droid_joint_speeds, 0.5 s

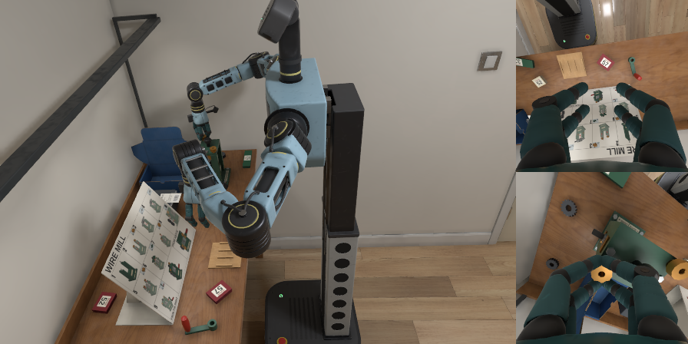R joints 44 72 -60 88 78 -76 -106, 450 -448 1008, 0 0 -100, -49 87 0, 0, tips 19 -5 128, 19 5 128, -19 7 129, -19 -7 129. L joints 60 74 -62 139 -96 96 144, 330 236 1141, -1 0 -100, 16 99 0, 37, tips 19 27 131, 19 -26 131, -19 -26 131, -19 26 131. Torso joints 888. Base. Camera 83 1052 1897, 7 -80 -59, -100 -3 -8

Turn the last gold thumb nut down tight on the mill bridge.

[-0.06, 0.00, 0.07, 0.00, -0.02, -0.01, 2.08, 1.00, 0.000, -0.004, 0.005, 0.000, 0.007, 0.007, 0.000, 0.007, 0.007, 0.000, -0.007, 0.007, 0.00, 0.00, 0.00, 0.01, 0.00, 0.00, 0.00, 0.67, 0.000, 0.000, 0.000, 0.000, 0.000, 0.000, 0.000, 0.000, 0.000, 0.000, 0.000, 0.000, 0.000, 0.000, 0.000, 0.000]
